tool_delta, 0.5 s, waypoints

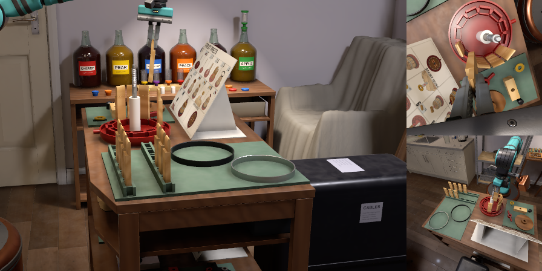R -161 289 1917, -10 99 -5, -99 -10 -4, 7. Camera 594, 0 30 95, 100 -1 0

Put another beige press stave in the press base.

R474483611501509423493
